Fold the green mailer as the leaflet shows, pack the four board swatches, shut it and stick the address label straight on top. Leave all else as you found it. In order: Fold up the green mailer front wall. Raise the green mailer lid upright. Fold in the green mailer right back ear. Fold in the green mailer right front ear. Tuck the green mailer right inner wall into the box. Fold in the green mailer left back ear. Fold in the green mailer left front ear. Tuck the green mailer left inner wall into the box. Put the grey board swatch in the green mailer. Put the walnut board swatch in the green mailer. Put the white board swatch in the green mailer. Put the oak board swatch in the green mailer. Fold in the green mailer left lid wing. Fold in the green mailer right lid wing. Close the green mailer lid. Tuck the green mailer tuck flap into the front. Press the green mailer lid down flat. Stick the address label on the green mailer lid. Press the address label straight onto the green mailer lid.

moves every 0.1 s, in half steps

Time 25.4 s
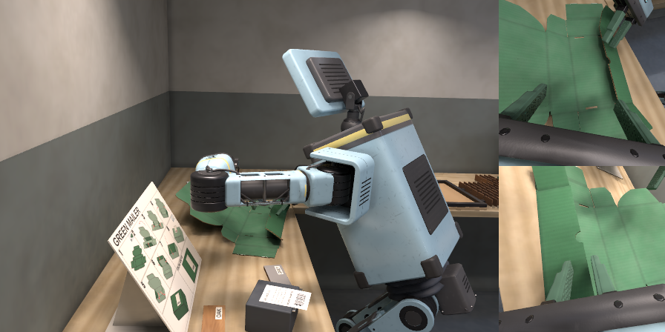C515 R529646631439561449425436514029e632612692 L495627598524577559590505458105e479579489

L459486475506452488500
L438494475503468486500e515496463
L416502475498482486500
L400510480498492486500
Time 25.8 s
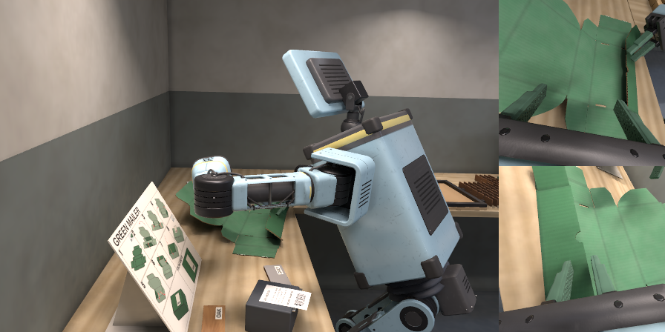C515 R529646631439561449425436514029e632612693 L482625593515574566598496483105e482579480

L395518487498500486500
L393520490497502485500
L401518492496500487500
L439512496
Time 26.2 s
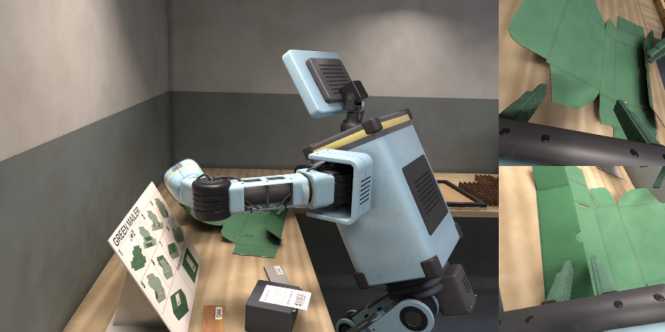C515 R529646631439561449425436514029e632612693 L459628590523573565597484483105e480583485

hold
hold
hold
hold
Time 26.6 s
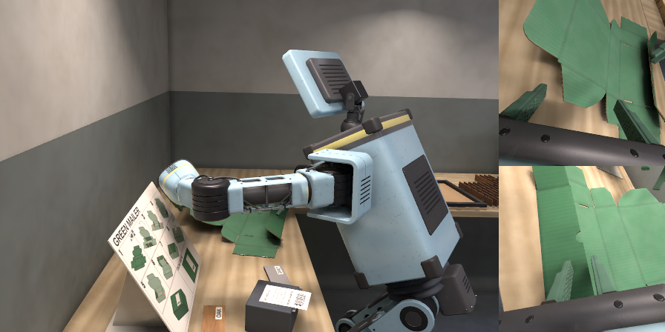C515 R529646631439561449425436514029e632612693 L457629590523573564597484483105e480583486

hold
L497502501
hold
hold
hold
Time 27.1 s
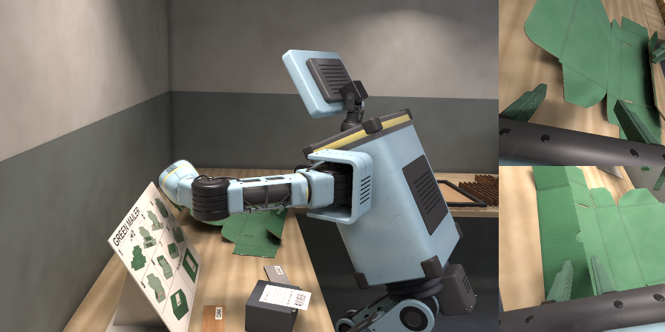C515 R529646631439561449425436514029e632612693 L457629590523573564597484484105e480583487

L502524523500500500495
L506546546500498500500
L509554554e489512544
L512544547499498502488
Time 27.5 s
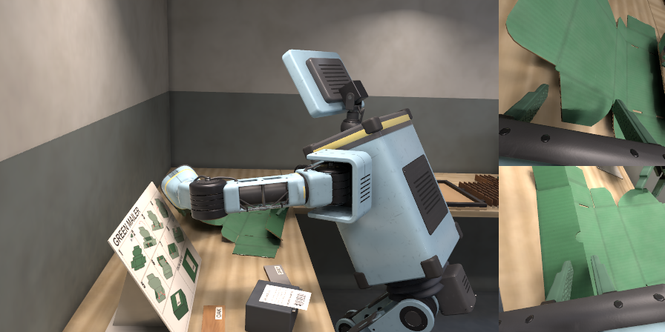C515 R529646631439561449425436514029e632612693 L458638599522573564597484484093e478586493

L522520527
L530494507500498504484
L527466496501500507500
L527450496502502510478
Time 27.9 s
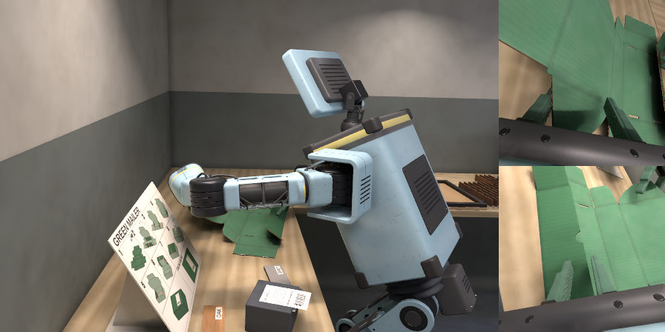C515 R529646631439561449425436514029e632612693 L464635600519574565598488485065e478584493

L529438497503500513500
L537434499502500514483
L545436500503500513500
L555444501503500508490
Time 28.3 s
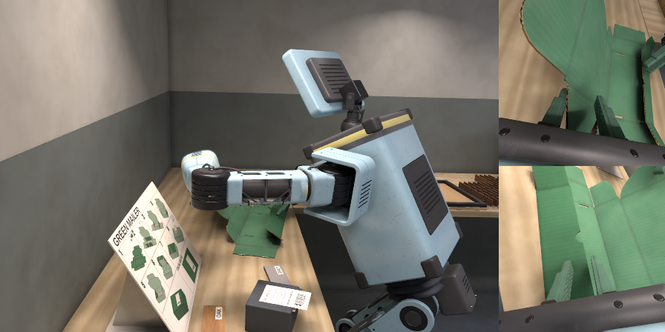C515 R529646631439561449425436514029e632612693 L473621600511574566599499485034e479577488

L563454505
L570462509499500502492
L574472509e499474506
L579482509500502500495e499476511
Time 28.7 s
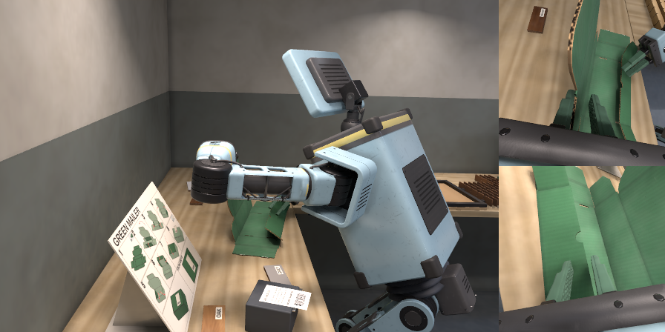C515 R529646631439561449425436514029e632612693 L489613601510574566599500485018e480572488

L580490507e498482513
L581500503
L581506496
L571510493
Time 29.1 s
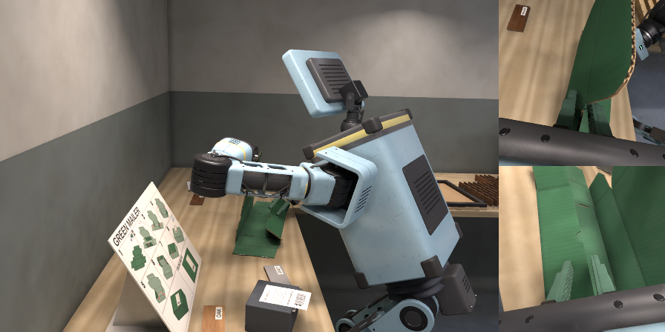C515 R529646631439561449425436514029e632612693 L507613601510574566599500485018e479569491

L519510498
L465508507
L438506511
L439506509501500498482e500504496
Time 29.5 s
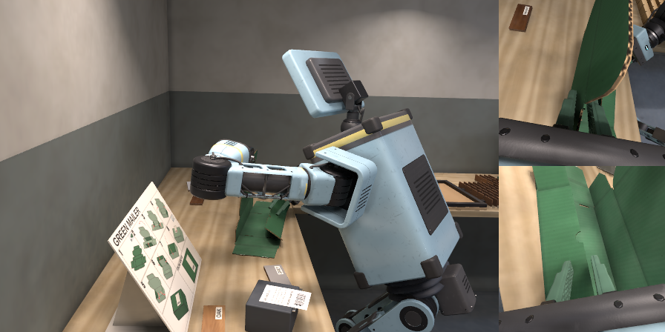C515 R529646631439561449425436514029e632612693 L500614603510574566599500485018e479571491

L463504506
L487502503
hold
hold
L500502500
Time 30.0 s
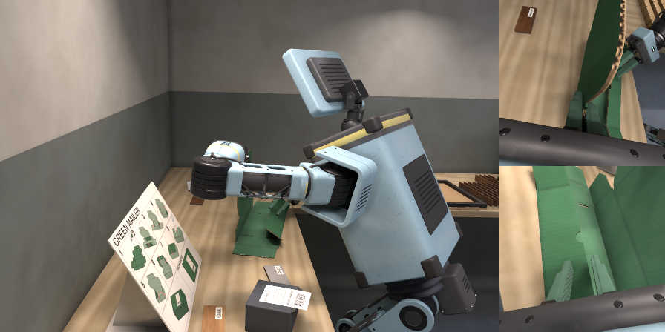C515 R529646631439561449425436514029e632611692 L497614603510574567599500485002e479571490

R501504498
R514486494500496500500 L500508500
R532464490500492500500 L500514500
R548446489 L502516501
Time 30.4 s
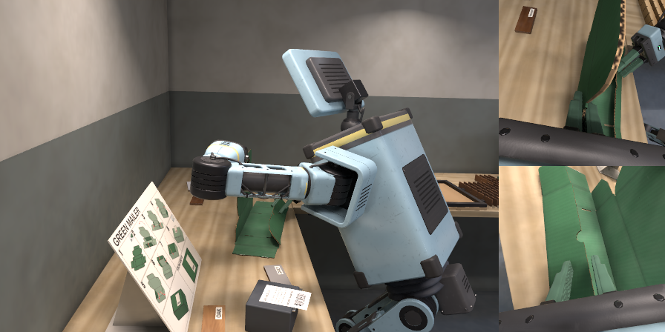C515 R533642630441561447424436512030e635609693 L497614603510574567599501485002e479571490

R555440494502496501470
R538450513508486497500
R516462535514474494500
R492478555520466492500 L500516500
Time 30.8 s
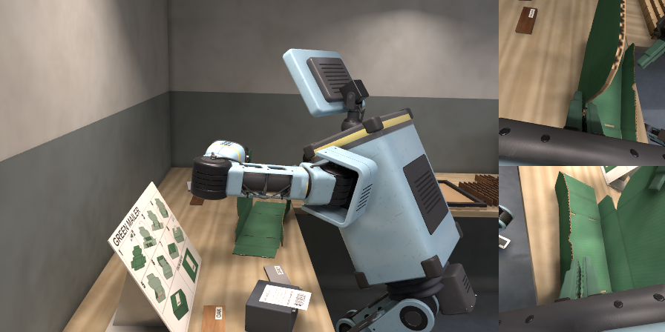C515 R542632632447565446422437500000e640602695 L497614603509574567599501485002e479571490

R480490566524458492500
R476496569527456491500
R475496570527456491500
R477496571527456491500
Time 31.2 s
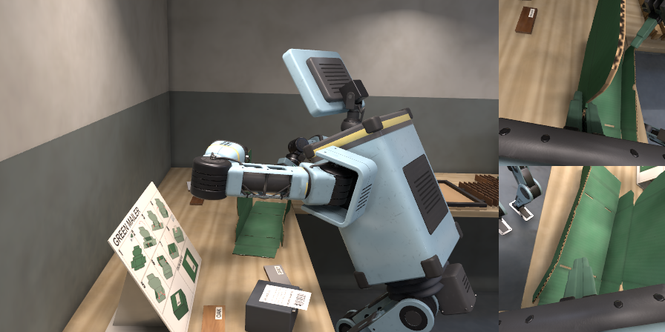C515 R537630647469579446425446463000e628598696 L497614603510574567599501485002e479571490

R476498573527456491500
R475498575527456491500e428470495
R476498569525460490500
R485498542517476493500
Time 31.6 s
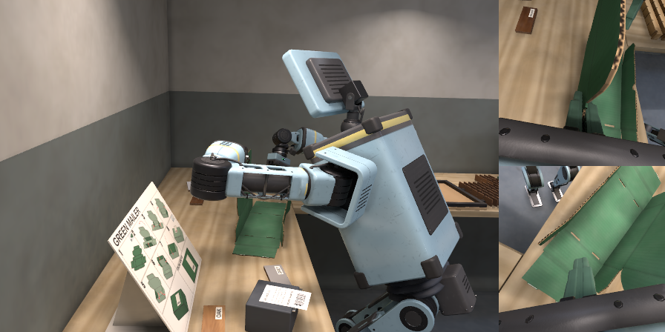C515 R532629663491589456439460432000e613593695 L497614603510574567599501485002e479571490

R495500515
R498504504
hold
R494504504497500501500
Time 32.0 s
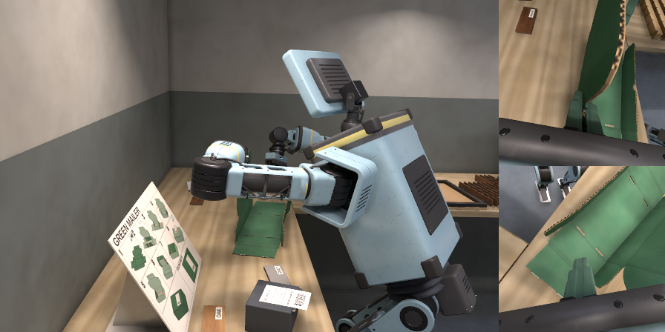C515 R532629665494591459441463428000e611592695 L497614603509574567599501485002e479571490

R469520522485498508500 L502518501
R441538542471494512500 L502520501
R436542546469494511500 L502520501497500496500
R442536538472496511500
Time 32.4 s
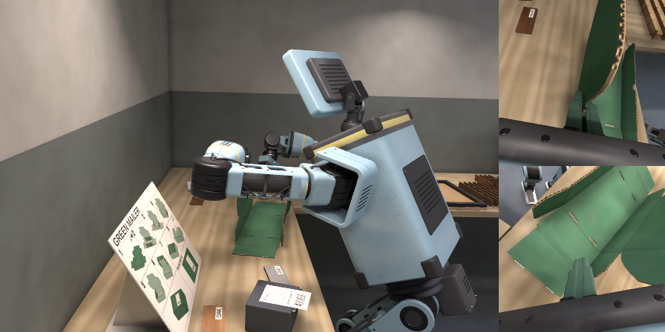C515 R522635672490582443446447434000e603598691 L497614603509574567599501485002e479571490

R445532533477496511500
R451530522485498508500
R454526510493500505500
R454524506498500504500
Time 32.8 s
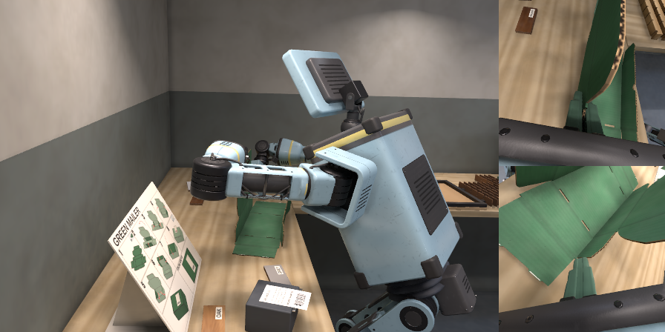C515 R511642677487573433451436441000e589600684 L497614603510574567599501485002e479571490

R454524506498502504500
R459528497498502504500
R463534476498502508500
R473536464497504510500
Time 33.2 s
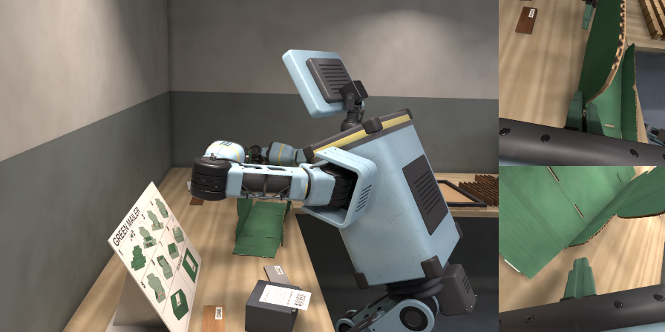C515 R502648675483571431453433443000e578600675 L497614603510574567599501485002e479571491

R497528467500508509500e553538534
R514514473500508509500
R522510475500508509500
R532508476501510512500
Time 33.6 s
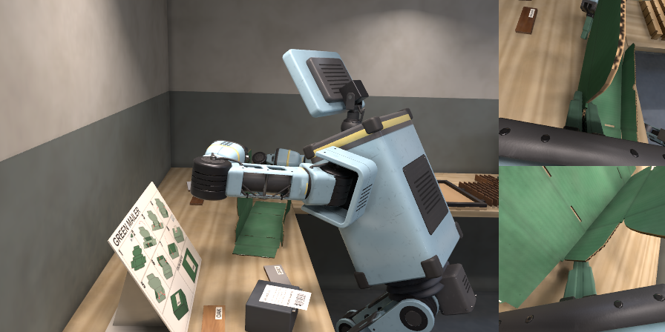C515 R504652668475569432455430445000e591608682 L497614603509574567599501485002e479571490

R544502480502512514500
R548502480503516515500
R543502473510522516500
R538502465516526517500
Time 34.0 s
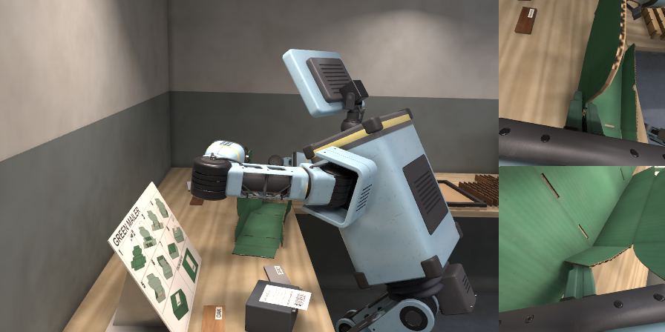C515 R514652663458568440456427448000e614613689 L497614603510574567599501484002e479571490

R528502454516524517500
R519502445515520514500e551492510
R502502438516516508500
R484500438518514505500
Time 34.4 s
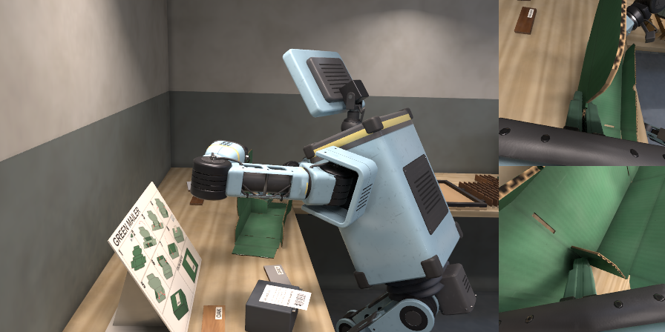C515 R518652652442569457455429446000e625612692 L497614603510574567599501484002e479571490

R471502447525510504500
R462502460533508506500
R460500473539502507500
R464500482542498506500
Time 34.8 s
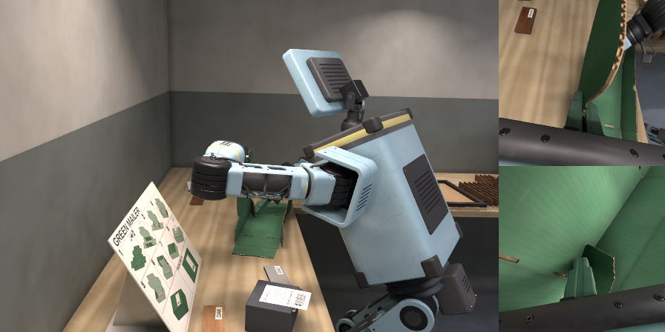C515 R511652642437574478455441433000e614614689 L497614603510574567599501484002e479571490

R477498493528498503500
R494496499
R520472506496500487500
R543444508489500474500
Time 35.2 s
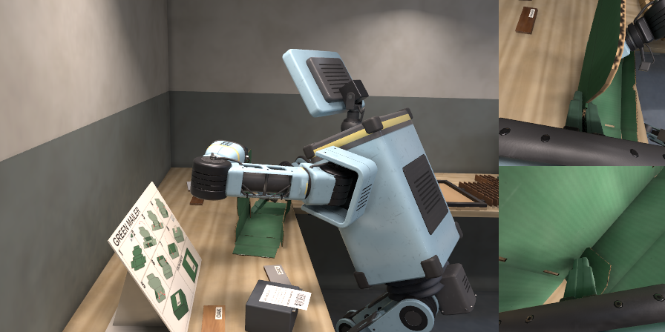C515 R510650641439578485454450426000e610612689 L497614603509574567599501485002e479571490

R551432510487500469500
R555436510488502467540e504444522
R562448511487510469540
R566466516489522469540
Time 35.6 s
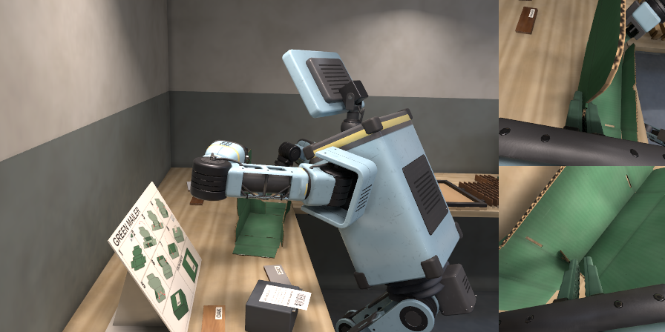C515 R522636643457588480441456433016e612601693 L497614603509574567599501485002e479571490

R567482518490532470540
R569494519491540473540
R569500519491544473530
R570500518491542473500
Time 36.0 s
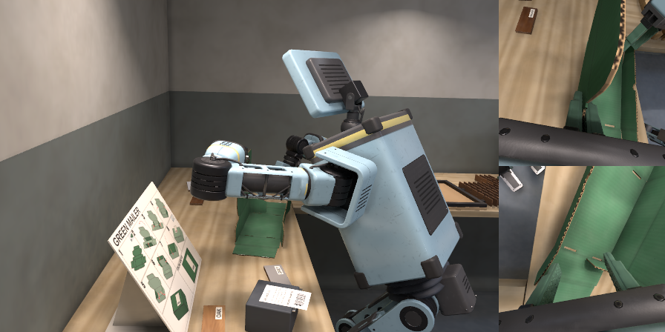C515 R538634647471594484416467456074e619598696 L497614603509574567599501485002e479571490

R570500518494542472500
R569500519494542472500
R569500519491542473500e541480507
R570500518491542473500e542480506
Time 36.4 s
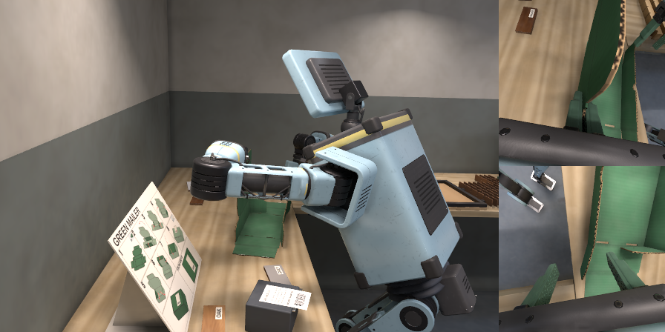C515 R553634651485598485402483488075e627595697 L497614603509574567599501485002e479571490

R571498516493542474500
R564504515494540477500
R546538510497524485500
R526572506
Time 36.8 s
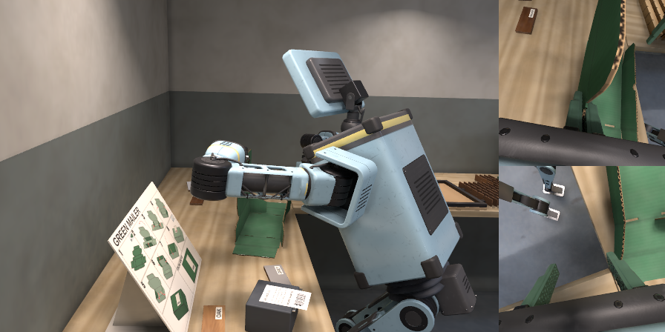C515 R567637654497599484401499515075e637594698 L497614603509574567599501485002e479571490

R509588505499500497500
R494584504
R461552505
R433516508
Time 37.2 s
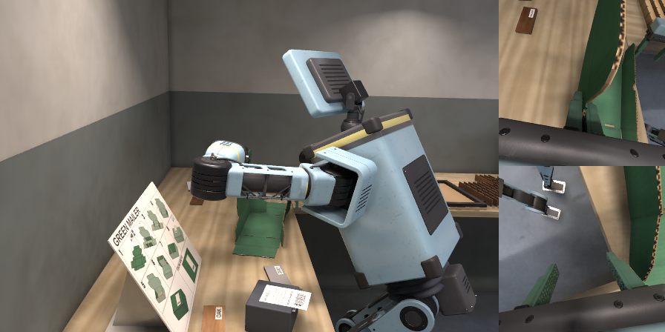C515 R565653655498598483401501515075e636601696 L497614603509574567599501485002e479571490

R419500504
R420500495502500501500e423506492
R427500476506500501500
R437500457509500500500
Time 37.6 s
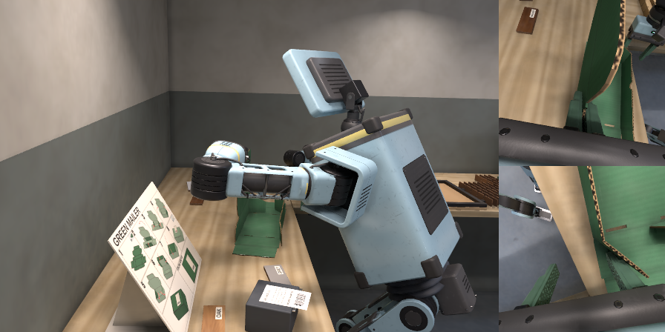C515 R548653654498599485401500515075e619603694 L496614603509574567599501485002e479571490

R454500441513500497500
R467500432516500499500
R477502426516498499500
R484500431517498497460
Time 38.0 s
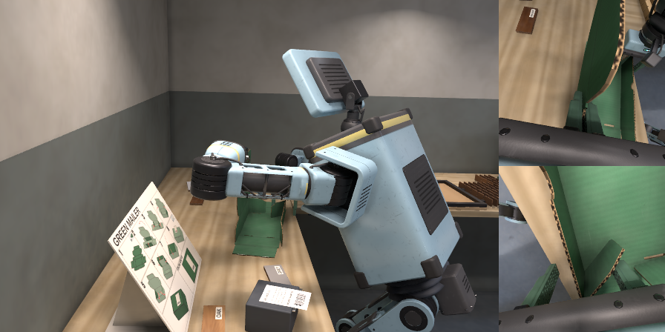C515 R541653639499600496401500515075e602605689 L496614603509574567599501485002e479571490

R490500459510500498460e455496479
R496500487503500499460
R500502500500500500467
hold
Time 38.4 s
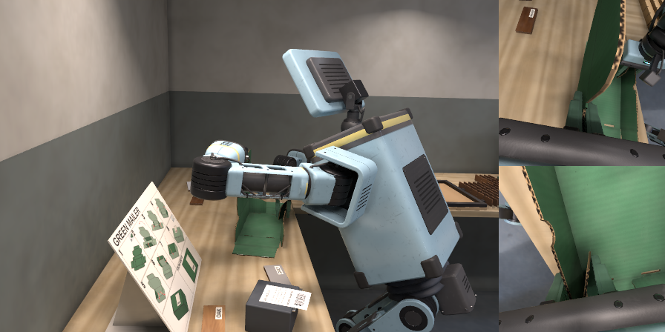C515 R539653634500600501401500515024e596604686 L497614603509574567599501485002e479571490

R501502503500500500493
R499500502500500500490
hold
R499500502498500499507
